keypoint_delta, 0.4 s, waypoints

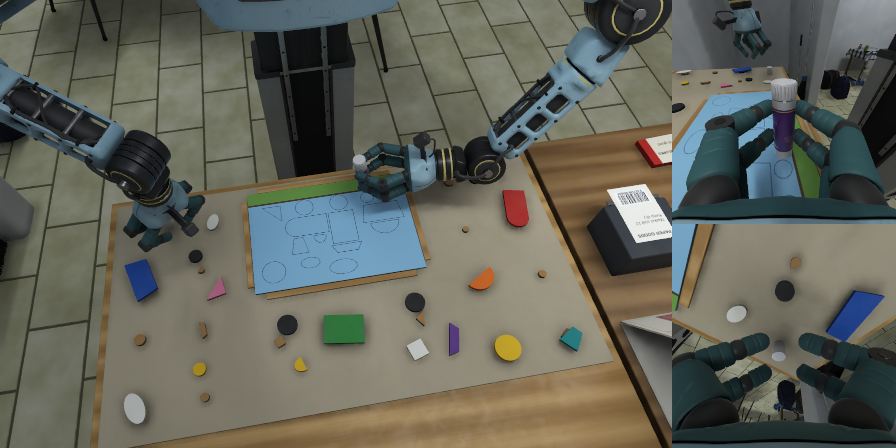R -314 735 429, -13 99 10, -66 -1 -75, 24, tips 19 -20 109, 19 21 109, -19 20 109, -19 -20 109. L 37 721 531, -98 17 1, 1 0 100, 16, tips 19 16 130, 19 -16 131, -19 -16 131, -19 16 130. Base. Camera 805, -2 86 50, 100 2 0

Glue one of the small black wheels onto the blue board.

R516550483500499509494500502t500500500i500500500m500500500r500500500 L500503500500500484500500514t500479491i500537476m500537476r500465478 B500500500
